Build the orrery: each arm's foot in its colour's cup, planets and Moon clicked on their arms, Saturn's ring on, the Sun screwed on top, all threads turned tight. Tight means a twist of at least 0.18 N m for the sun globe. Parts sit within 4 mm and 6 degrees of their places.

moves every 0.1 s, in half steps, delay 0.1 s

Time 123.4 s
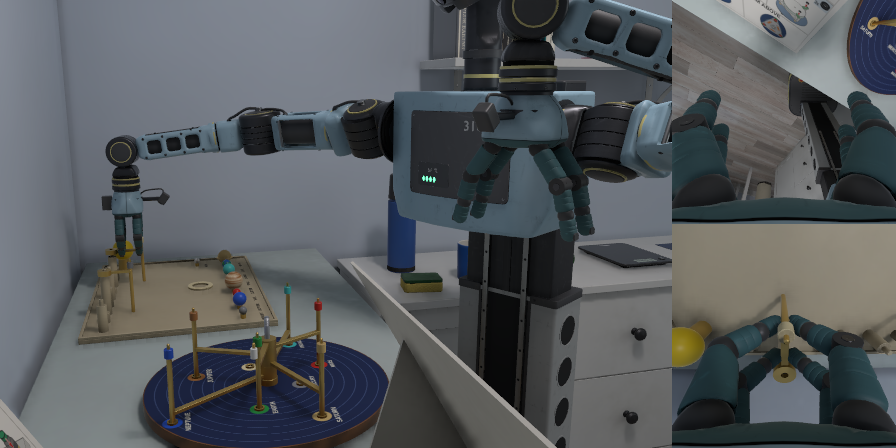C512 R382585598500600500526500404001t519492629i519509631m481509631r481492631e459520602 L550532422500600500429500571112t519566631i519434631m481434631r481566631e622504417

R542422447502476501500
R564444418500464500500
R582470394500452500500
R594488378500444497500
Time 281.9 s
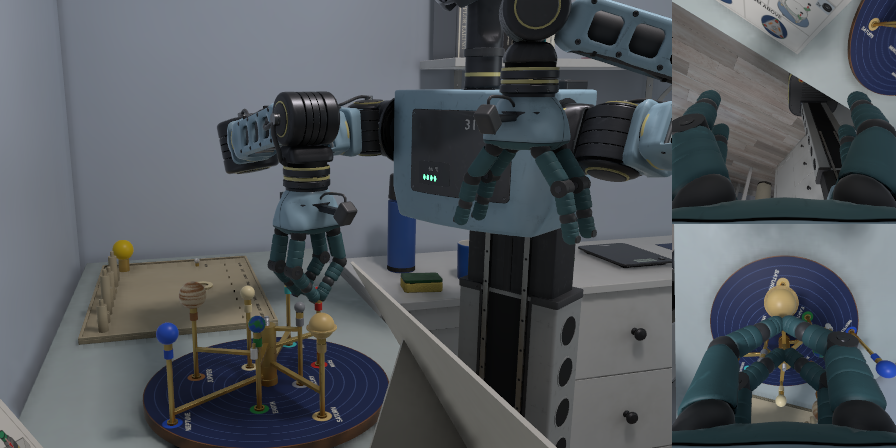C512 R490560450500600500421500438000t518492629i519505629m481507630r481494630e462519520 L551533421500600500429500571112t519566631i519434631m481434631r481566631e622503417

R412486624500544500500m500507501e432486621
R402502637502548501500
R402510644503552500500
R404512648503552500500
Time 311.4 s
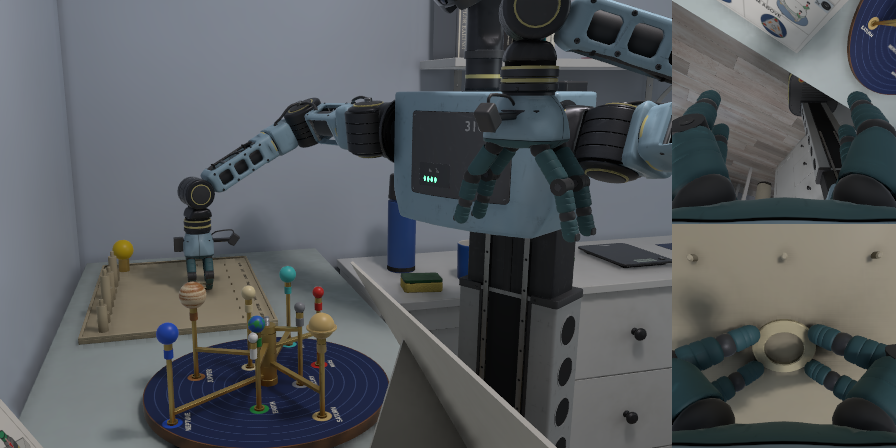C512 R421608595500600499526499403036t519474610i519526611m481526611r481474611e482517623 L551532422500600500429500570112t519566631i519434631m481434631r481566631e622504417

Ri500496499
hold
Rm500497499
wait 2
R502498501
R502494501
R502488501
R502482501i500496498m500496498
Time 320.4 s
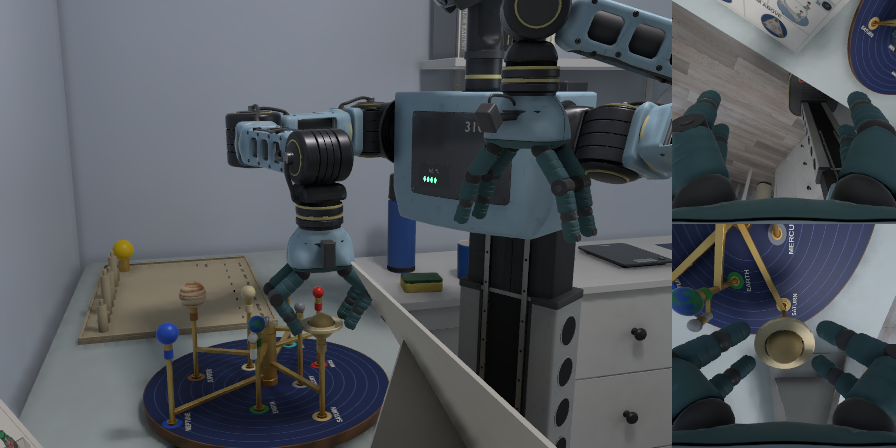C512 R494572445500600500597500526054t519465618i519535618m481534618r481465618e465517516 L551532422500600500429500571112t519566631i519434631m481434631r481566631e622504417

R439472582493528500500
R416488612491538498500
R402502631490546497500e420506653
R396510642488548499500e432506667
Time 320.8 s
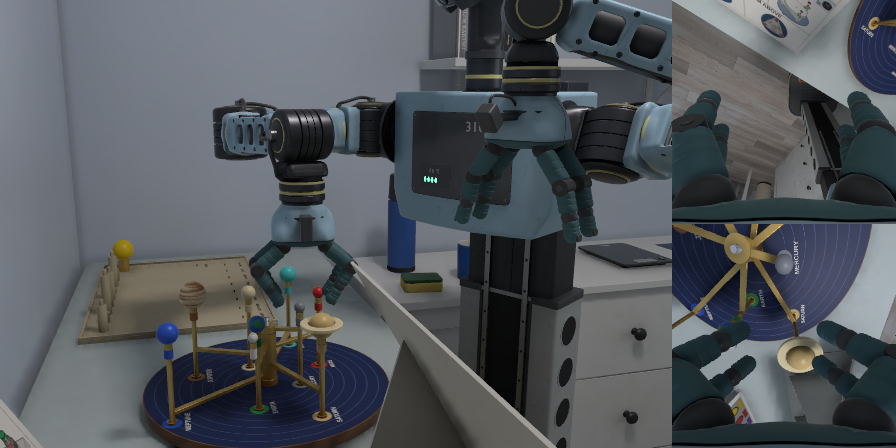C512 R486567455500600496599500513054t519465618i519535618m481535618r481465618e456516528 L551533422500600500429500571112t519566631i519434631m481434631r481566631e622504416

R395512644490550500500e451504676
R396512645490550500500
R396512645489552502500
R396514645490552503500
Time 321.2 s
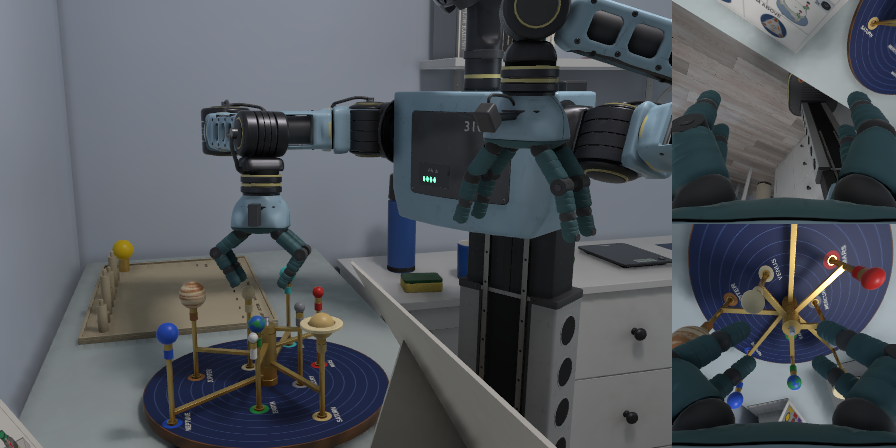C512 R469568477499599489599500486054t519465618i519535618m481535618r481465618e447517557 L551532422500600500429500570112t519566631i519434631m481434631r481566631e622504417

R398514646489552504500
R398514646491550506500
R399512644491550506500
R399512644492550507500
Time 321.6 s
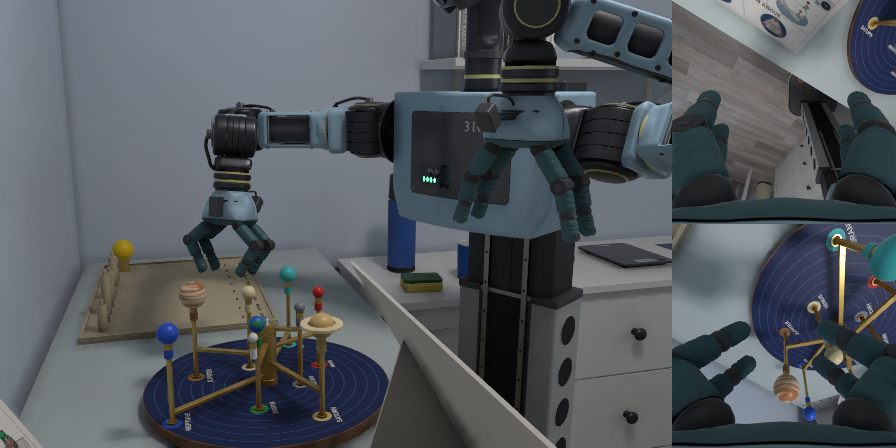C512 R453570500493598483591499459054t519465618i519535618m481535618r481465618e451518586 L551532422500600500429500570112t519566631i519434631m481434631r481566631e622504417

R399512644492552507500
R399512644491552508500
R399512644493552510500
R401512646493550510500e581492578
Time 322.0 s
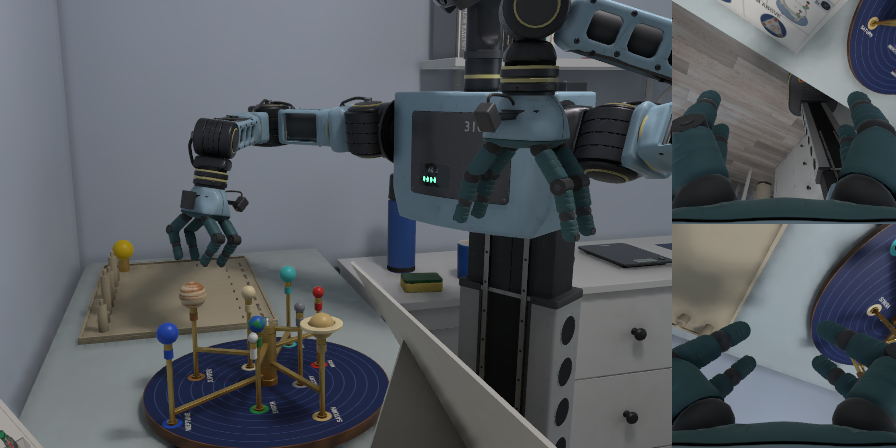C512 R436573523485597481576499435054t519465618i519535618m481535618r481465618e464517608 L551532422500600500429500570112t519566631i519434631m481434631r481566631e622504416

R402512644494550511500e575496566
R402512644493552512500e567498550
R402510644495552514500e557500540
R404512645495552514500
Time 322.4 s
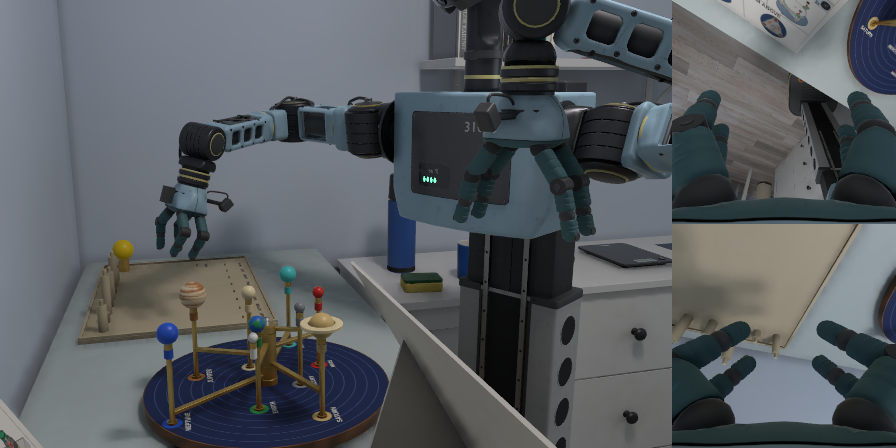C512 R420575547474595482555499416054t519465618i519535618m481535618r481465618e477516620 L551532422500600500429500570112t519566631i519434631m481434631r481566631e622504416

R404512645496550512500
R405512644498550513500
R405512644499550514500
R405512644499552514500
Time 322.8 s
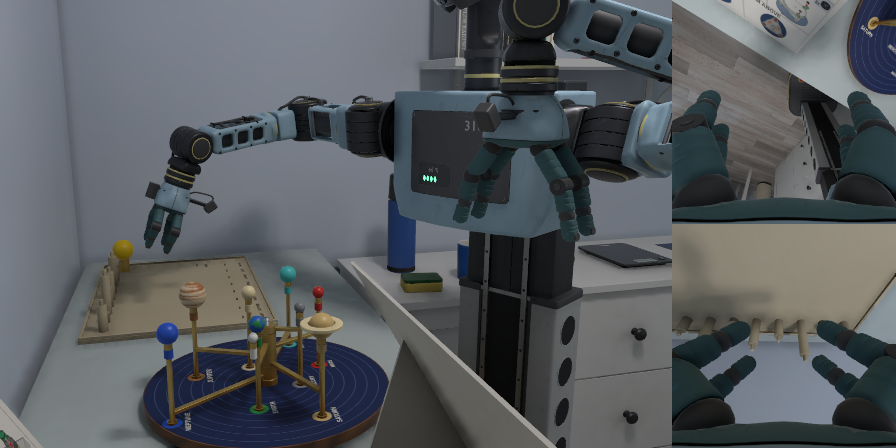C512 R404577570464592488529499404054t519465618i519535618m481535618r481465618e483515624 L551532422500600500429500571112t519566631i519434631m481434631r481566631e622504416

R405510644501552516500e486508495
R405510644502552514500
R405510644502552514500
R405512644502552514500
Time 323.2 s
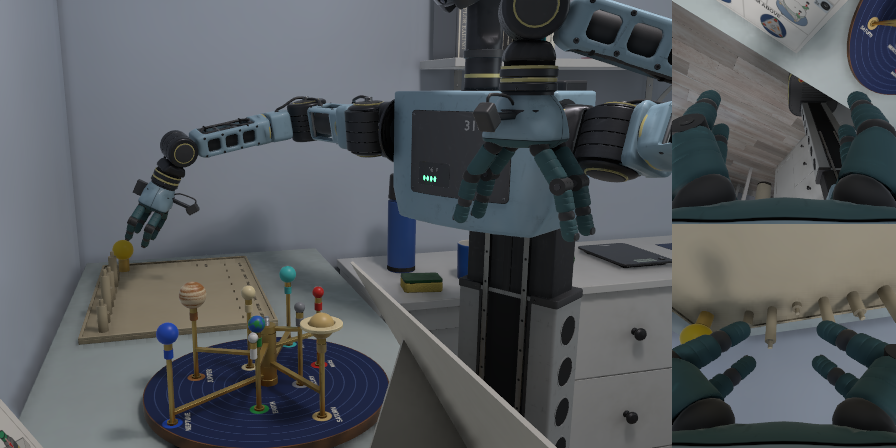C512 R388579594456590499501499400054t519465618i519535618m481535618r481465618e482516623 L551532422500600500429500571112t519566631i519434631m481434631r481566631e622504416

R408510639504550515500
R414508628505546514500
R428506609506540512500
R445504584504532511500
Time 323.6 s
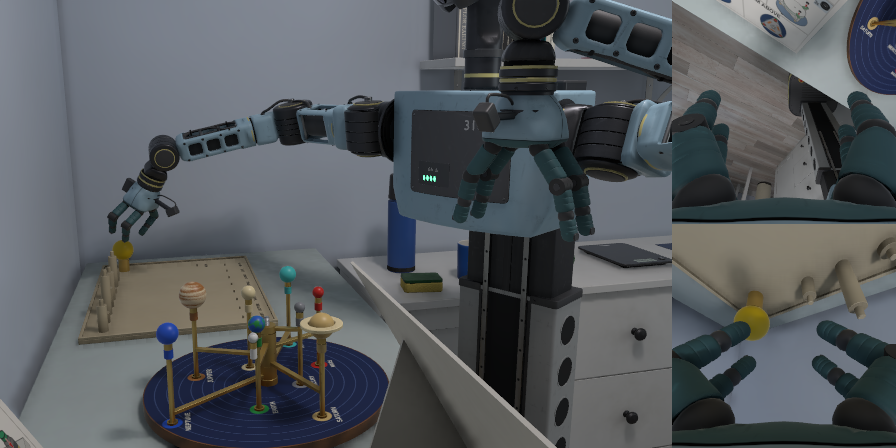C512 R373581617452587513474499404054t519465618i519535618m481535618r481465618e474517618 L550532422500600500429500571112t519566631i519434631m481434631r481566631e622504416

R464502555504522508500
R480498530
hold
hold
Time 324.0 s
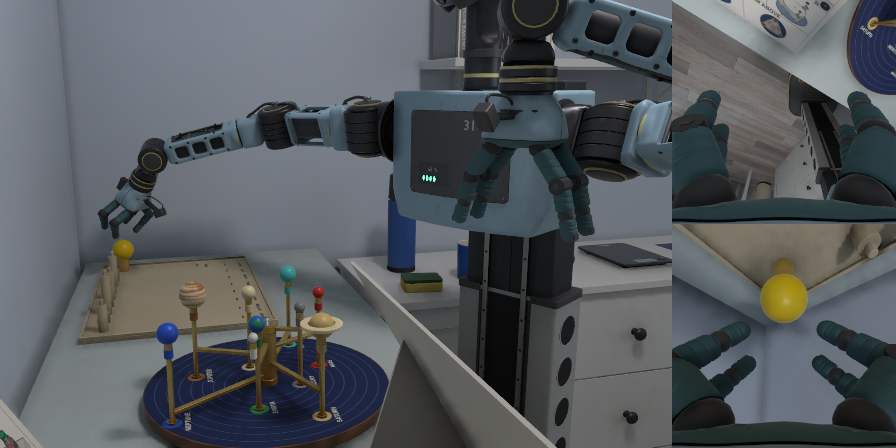C512 R366582629451584521460500408054t519465618i519535618m481535618r481465618e468518613 L550532422500600500429500571112t519566631i519434631m481434631r481566631e622504416

hold
R501498498
R501506498
R501540498
R503574500
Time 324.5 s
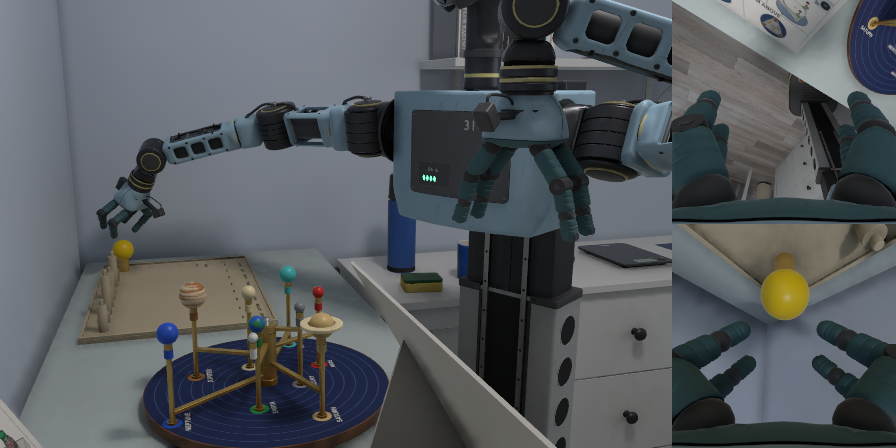C512 R365582629450584522459500409054t519465618i519535618m481535618r481465618e467518612 L551532422500600500429500570112t519566631i519434631m481434631r481566631e622504416

R503582500
R503566500
R503542500
R503524500
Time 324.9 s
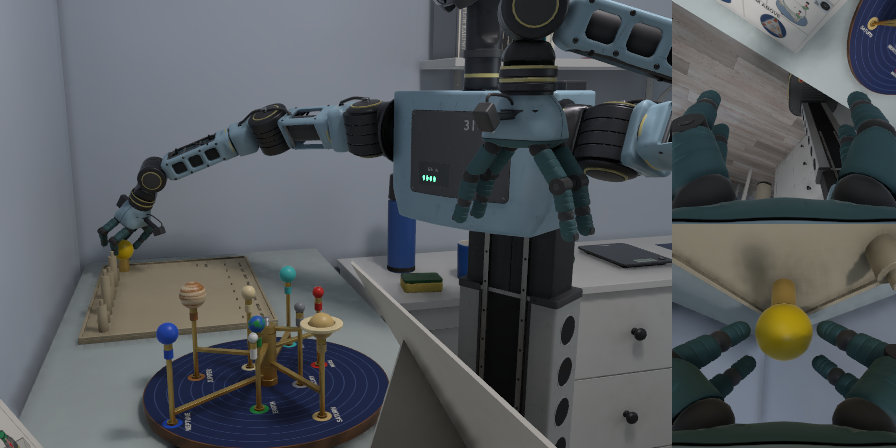C512 R365594629450584522459500409054t519465618i519535618m481535618r481465618e464520608 L550532422500600500429500570112t519566631i519434631m481434631r481566631e622504416

R504512501
hold
hold
hold
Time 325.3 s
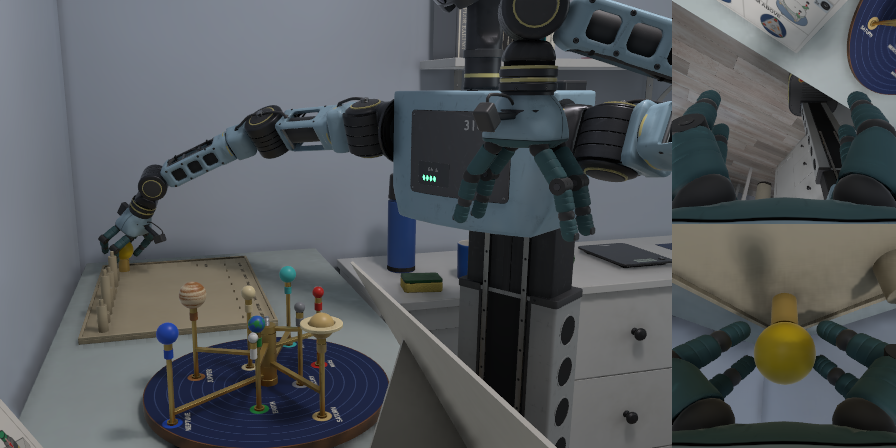C512 R365597629450584522459500409054t519465618i519535618m481535618r481465618e462521607 L551532422500600500429500571112t519566631i519434631m481434631r481566631e622504416

hold
hold
hold
R507496498
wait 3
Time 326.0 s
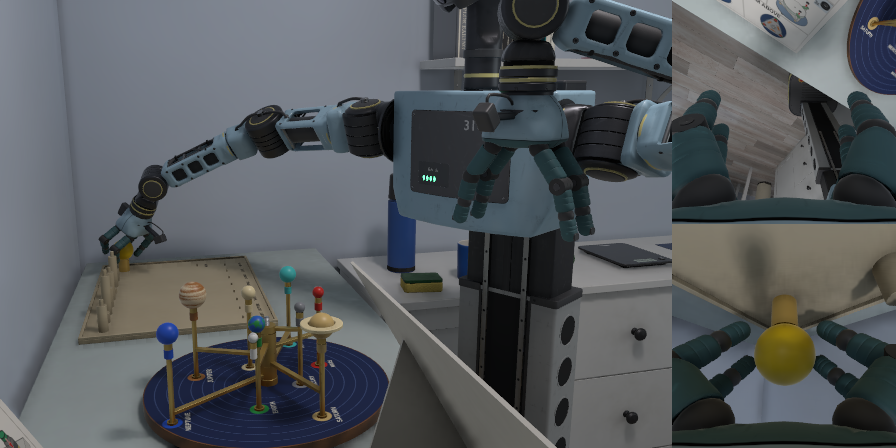C512 R365597629450584522459500409054t519465618i519535618m481535618r481465618e463521607 L550532422500600500429500570112t519566631i519434631m481434631r481566631e622504416

hold
Rt500510492i500490492m500490492r500510492
Rt500511491i500489491m500489491r500511491
Rt500510493i500490492m500490492r500510492
Rt500509497i500492496m500492496r500508496
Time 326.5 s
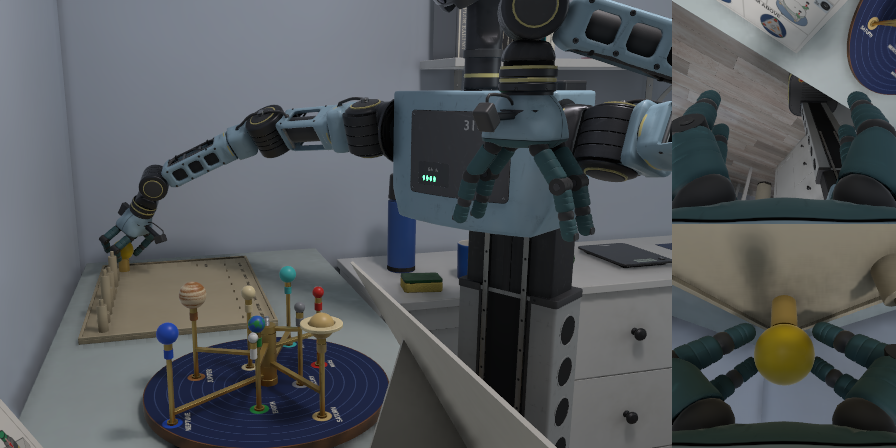C512 R365597629450584522459500409040t519472612i519528613m481528613r481471613e463521607 L550532422500600500429500571112t519566631i519434631m481434631r481566631e622504416

Rt500499500i500495499m500498499r500505499
R503496500t500501499i500497499m500498499r500502499
Rt500502498i500495498m500495498r500504498
Rt500505497i500494497m500494497r500505497
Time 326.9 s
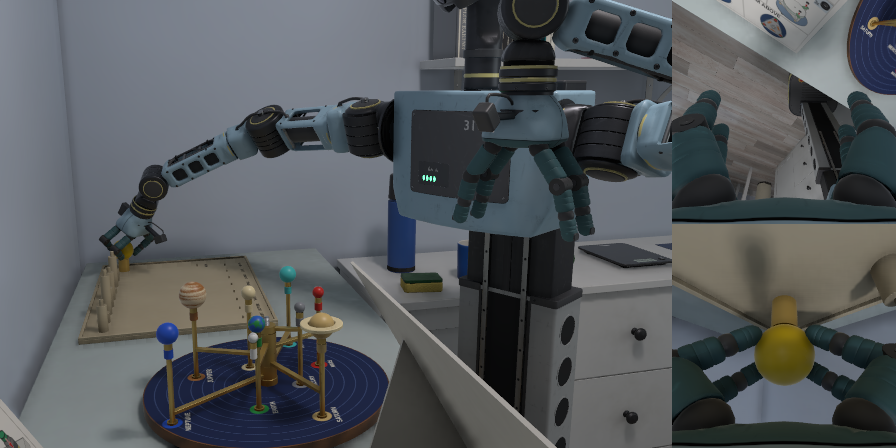C512 R365597629450584522459500409032t519475610i519524610m481524610r481477610e463521607 L550532422500600500429500571112t519566631i519434631m481434631r481566631e622504416

R503490500r500506497
R503478500
R504450498
R504412498t500503499
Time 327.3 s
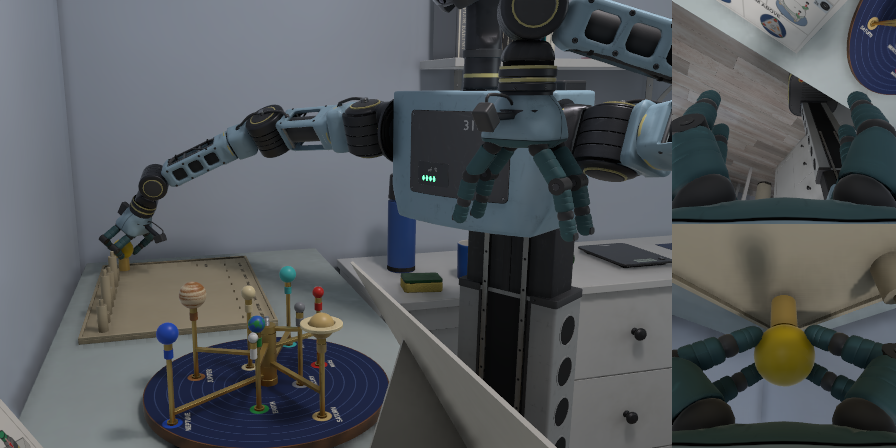C512 R365596629450584522459500409030t519477609i519523610m481523609r481477609e463520608 L550532422500600500429500570112t519566631i519434631m481434631r481566631e622504416

R510386490500494500500
R522376474500486500500i500494497m500494497e550486550
R541392448500470500500t500504498i500493497m500493497r500507497e564490558
R565422416500454500500t500505498i500492496m500492496r500508496e578496563
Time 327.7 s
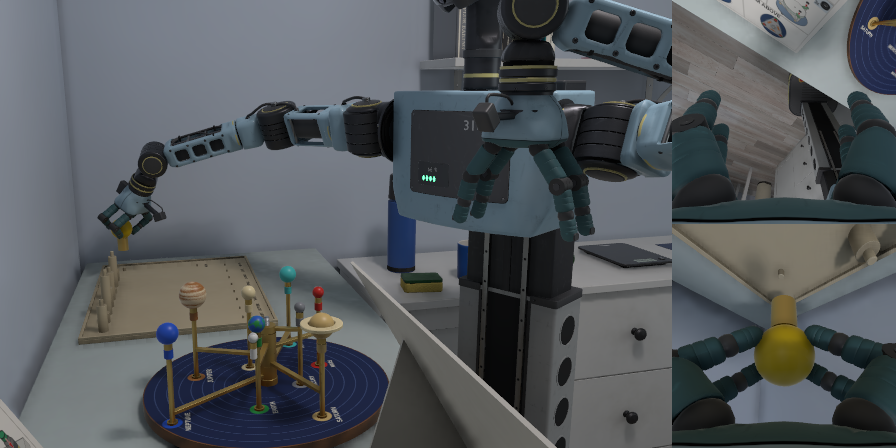C512 R366581627450584521462500408030t519477609i519523610m481523609r481477609e469517614 L550532422500600500429500570112t519566631i519434631m481434631r481566631e622504416

R584450391500440500500e586498559
R596470372500430500500i500492496e583500552
R602480364500426500500
R603484360498424499500
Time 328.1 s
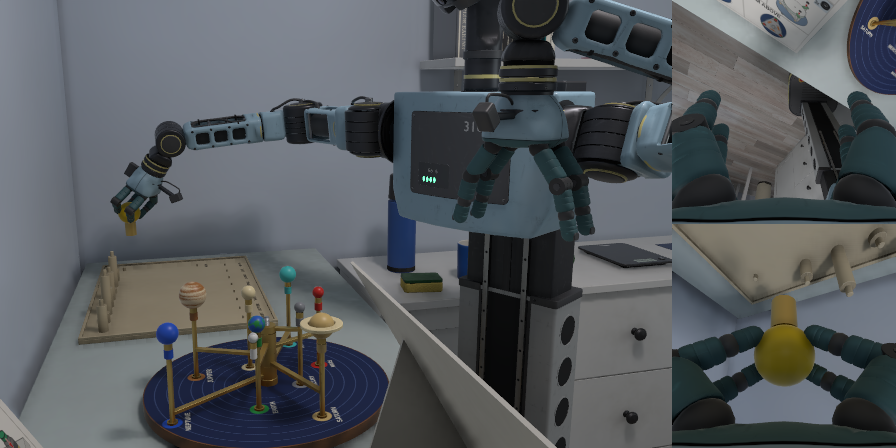C512 R377571612446584506489501401029t519477609i519523610m481522609r481477609e482517623 L551532422500600500429500570112t519566631i519434631m481434631r481566631e622504416

R604486358498424499500
R604486358498424499500e546502519
R604486358498424499500e533508512
R603486360497422498500e520510507
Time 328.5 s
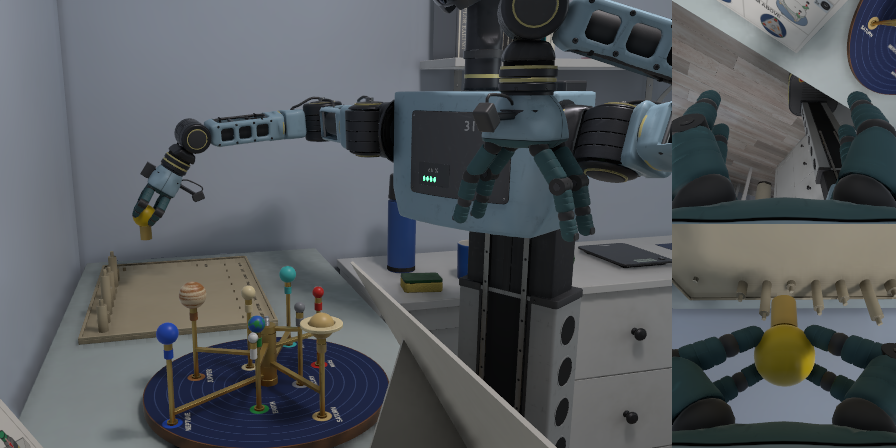C512 R393568589447584485530501405029t519477609i519523610m481522609r481477609e492516628 L550532422500600500429500571112t519566631i519434631m481434631r481566631e622504416

R603486360497422498500e506506502
R601486358497422498500e494506498
R601484358498424499500e482504494
R601484358498424499500e470504490
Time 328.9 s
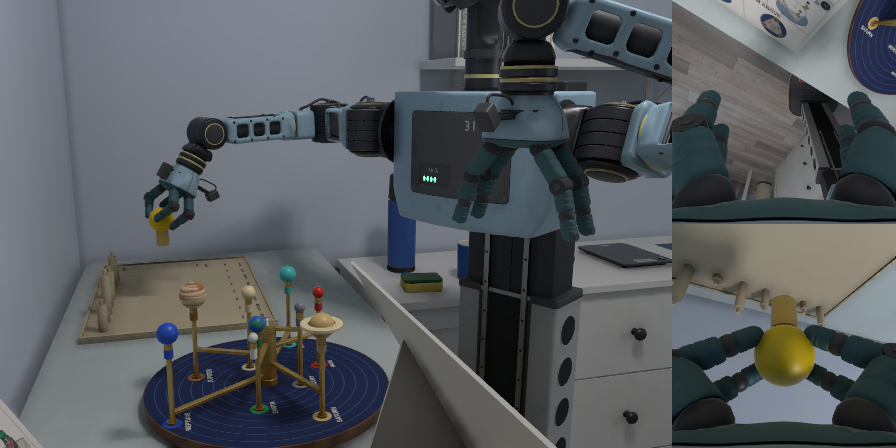C512 R409566566459584464566501425029t519477609i519523610m481522609r481477609e494517629 L551532422500600500429500570112t519566631i519434631m481434631r481566631e622504416

R603484360498424499500e456504482
R602486357500422497500e439506474
R602486357500422497500
R602484357498422499500
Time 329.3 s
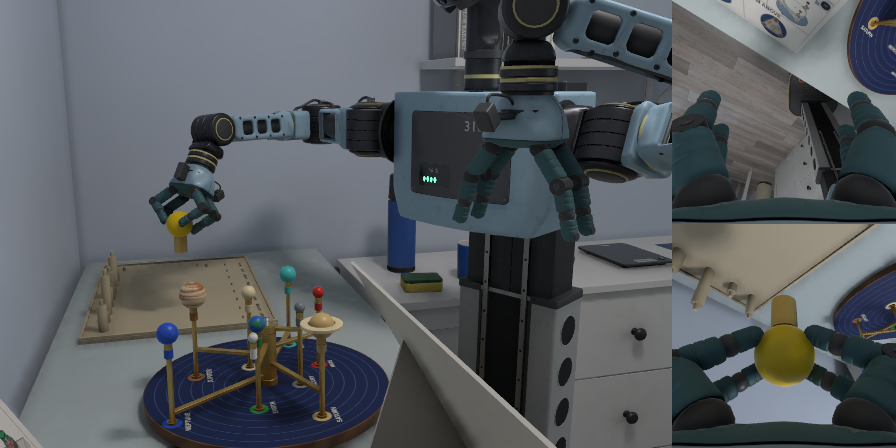C512 R424564542477584451591501458029t519477609i519523610m481522609r481477609e488518626 L551532422500600500429500571112t519566631i519434631m481434631r481566631e622504416

R601484358498424499500
R602484357498424499500
R602484357500424497500
R602486357500424497500
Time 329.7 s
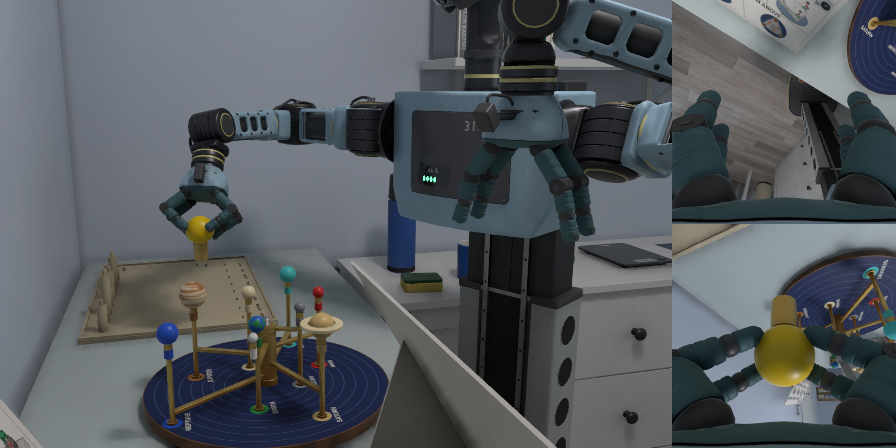C512 R442561516502584446600501505029t519477609i519523610m481522609r481477609e469517614 L551532422500600500429500571112t519566631i519434631m481434631r481566631e622504416

R602486357497424498500
R602484357497424498500e406488352 Le500500500
R604484355497424498500e418486336
R602486357498426499500e433486322
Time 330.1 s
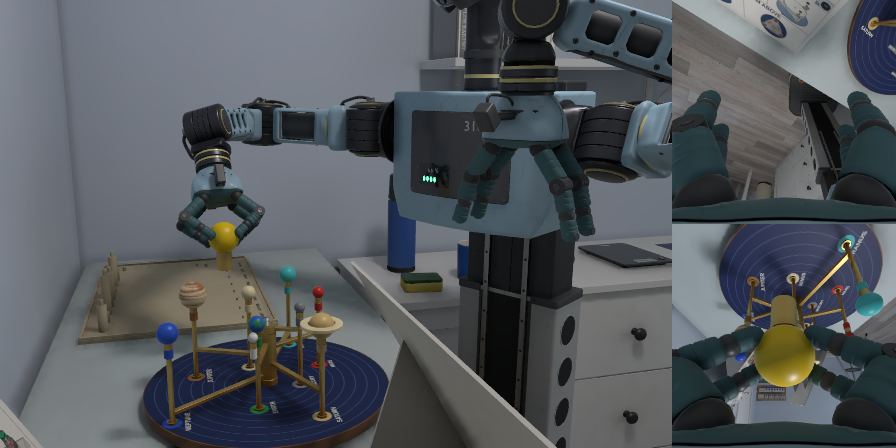C512 R456559496522584451591500541029t519477609i519523610m481522609r481477609e457516599 L551532422500600500429500571112t519566631i519434631m481434631r481566631e622504416

R597494368498430499500e454490321
R585508386498440499500
R565526416498456499500
R540542450498474499500
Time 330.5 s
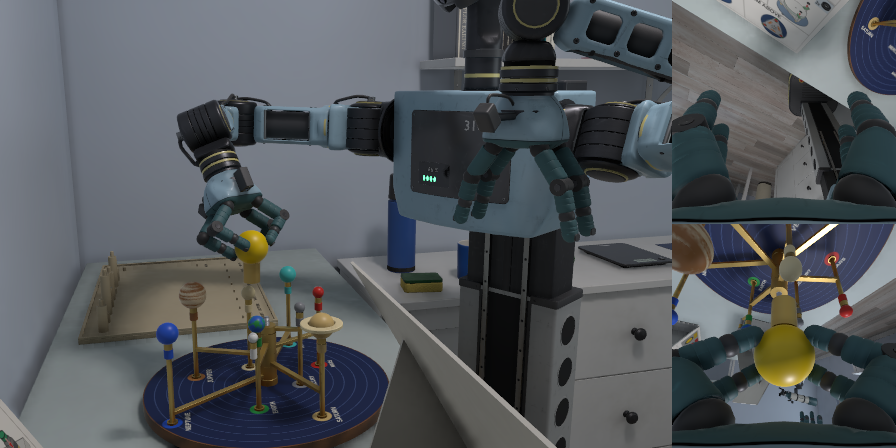C512 R471558474539584463569500573029t519477609i519523610m481522609r481477609e447514571 L551533422500600500429500571112t519566631i519434631m481434631r481566631e622504417

R521544478
R508532496
hold
hold
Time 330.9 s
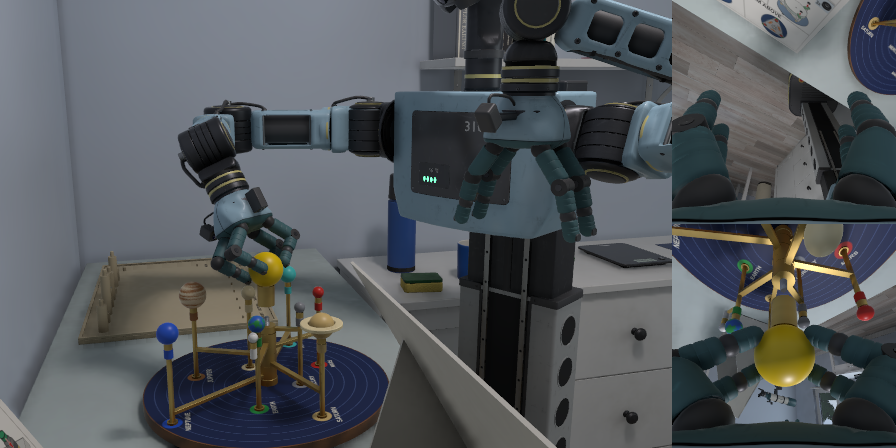C512 R476565468544584468560500580029t519477609i519523610m481522609r481477609e447517562 L551532422500600500429500571112t519566631i519434631m481434631r481566631e622504417

hold
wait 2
R502498501
R502500501
R503506500498500499500
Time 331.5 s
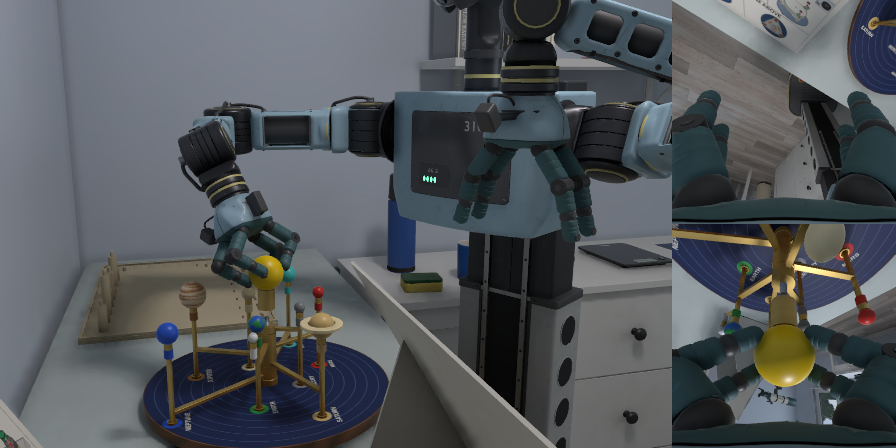C512 R476565468544584467560500580029t519477609i519523610m481522609r481477609e447517562 L551532422500600500429500570112t519566631i519434631m481434631r481566631e622504417

R503510500497500498500
R502510501
R502508501
hold
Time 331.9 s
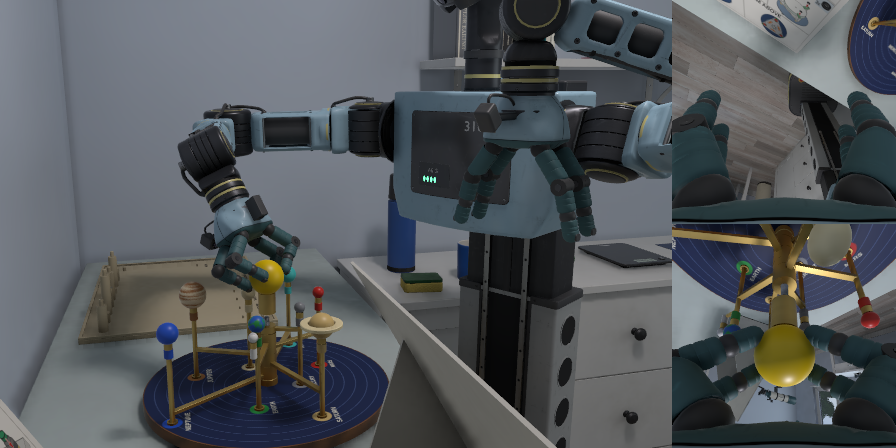C512 R476567467545583466560500580029t519477609i519523610m481522609r481477609e447518563 L551532422500600500429500571112t519566631i519434631m481434631r481566631e622504417

R500502503
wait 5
R500500503
R499500504
hold
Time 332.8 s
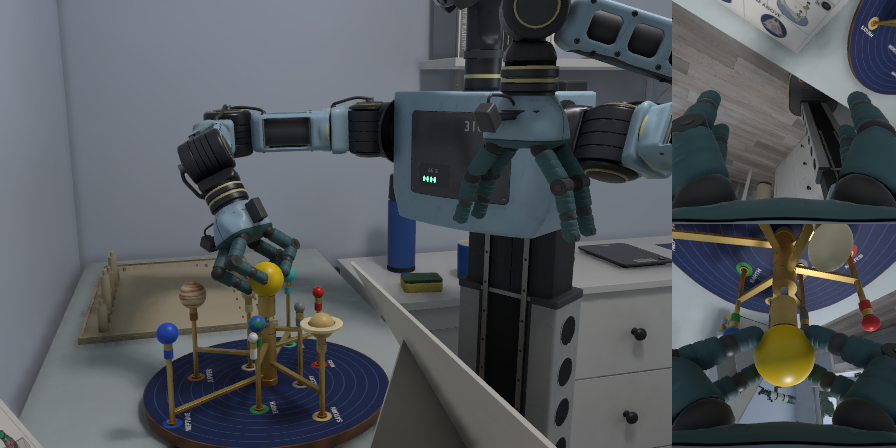C512 R476568468545583466560500580029t519477609i519523610m481522609r481477609e447519563 L551532422500600500429500571112t519566631i519434631m481434631r481566631e622504417

hold
hold
hold
R502500504501500498500
R502502504
